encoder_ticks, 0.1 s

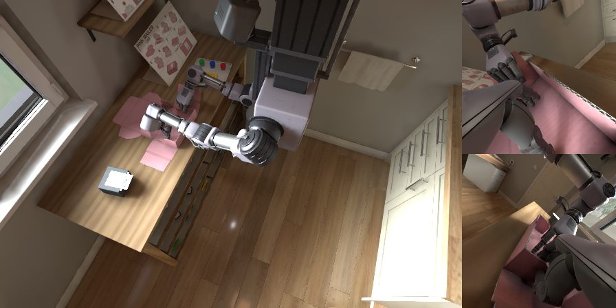R joints 22 1 84 46 -91 -76, 541 -135 34, 12 16 -98, 14 97 17, 0, tips 16 41 107, 21 54 109, 5 45 63, -12 42 56, -28 39 51. L joints 44 -17 43 27 -89 -90, 559 -6 15, -3 -3 -100, 20 98 -3, 96, tips 15 12 123, 26 -105 125, 5 -97 125, -16 -106 122, -40 -102 103. Torso joints 659. Base. Camera -33 661 1286, 17 -43 -88, -94 -33 -2
2301,2054,3002,2571,1015,1181,0,16,41,107,21,54,109,5,45,63,-12,42,56,-28,39,51,2546,1855,2537,2353,1034,1023,96,15,12,123,26,-105,125,5,-97,125,-16,-106,122,-40,-102,103,659,0,0,2048

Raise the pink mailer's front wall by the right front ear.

2304,2056,2987,2574,1023,1179,0,17,49,103,21,46,104,5,45,63,-12,41,56,-27,39,52,2543,1851,2521,2340,1043,1024,96,15,11,123,25,-105,125,5,-105,125,-16,-107,122,-39,-103,103,658,0,0,2048
